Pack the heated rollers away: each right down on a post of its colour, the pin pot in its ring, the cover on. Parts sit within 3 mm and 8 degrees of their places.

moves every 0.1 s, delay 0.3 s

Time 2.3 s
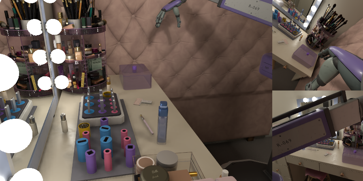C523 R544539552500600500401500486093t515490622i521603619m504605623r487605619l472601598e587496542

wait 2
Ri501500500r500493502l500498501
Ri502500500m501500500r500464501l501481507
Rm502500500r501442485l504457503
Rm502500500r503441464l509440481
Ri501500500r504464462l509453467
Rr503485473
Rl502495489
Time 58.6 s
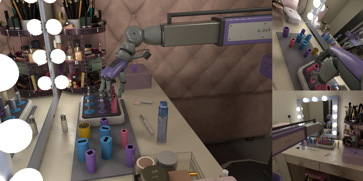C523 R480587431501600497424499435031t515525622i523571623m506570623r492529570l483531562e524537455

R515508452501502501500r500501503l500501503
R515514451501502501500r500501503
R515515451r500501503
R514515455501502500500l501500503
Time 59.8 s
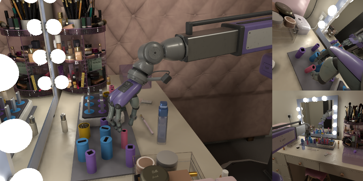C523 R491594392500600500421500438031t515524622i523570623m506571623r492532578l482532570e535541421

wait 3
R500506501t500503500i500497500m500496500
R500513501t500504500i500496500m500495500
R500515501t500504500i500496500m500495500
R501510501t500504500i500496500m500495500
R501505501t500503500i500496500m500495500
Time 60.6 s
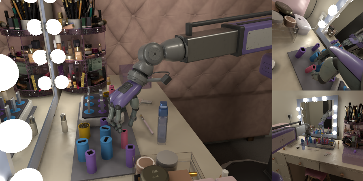C523 R491595393500600500422500438027t515526622i523568623m506568623r492532578l482532570e535542421

Rt500503501i500496500m500495500
Rt500504500i500495499m500495500
Rt500499500i500495499m500499500
Rt500505498i500498500m500498499
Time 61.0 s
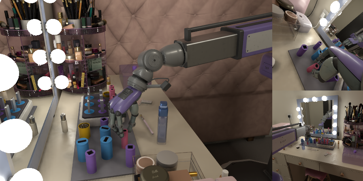C523 R491599393500600500422499438017t515530622i523563623m506562623r492532578l482532570e535546421

Rt501514495i499496499m500494497r500499496l501499497
R501497501t502516495i499495499l501499496
R500494501m500494497r500499496l502499496
R500487502t501513496i499492498m500493497r500499496l502499496
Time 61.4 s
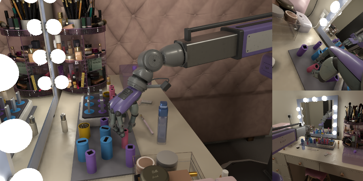C523 R491599393500600500422500438015t515530622i524561623m506560623r492532578l482532570e535546421

R500478505m500492497r500499496l501499496
R498466512t501514495r500499496l501499496
R495458521r500499496l501500496
R492457534r500499496
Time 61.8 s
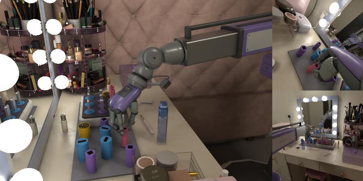C523 R491597393500600500422500438013t516532622i524561623m506560623r492530574l484531564e535544421

R490462543i498492498r500499496l500500498
R487469551t501516494m499492496r500499496l500500498
R486475555t502518493i498491498m499491496r500500496
R486480557i498490498r500500496l500501499
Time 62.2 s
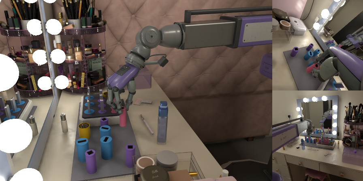C523 R489582402500600500422499438013t516532622i524561623m506560623r492529569l484530560e533533427

R486482557m500491496l500501499
R486487555r500500497
R487492550
R491501536
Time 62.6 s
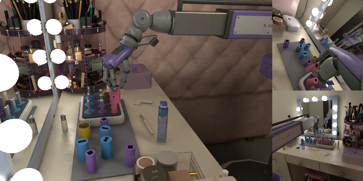C523 R483572423500600499422499438012t516533622i524561623m506559623r492529566l483531557e529524444

R495508522
R499508510
R500503503501501500500
hold
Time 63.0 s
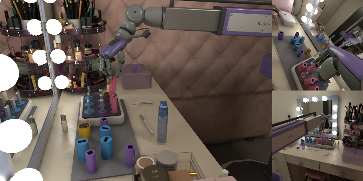C523 R479571440500600499422499438012t516532622i524561623m506559623r492529564l483531556e524521460

R501499500
hold
hold
hold
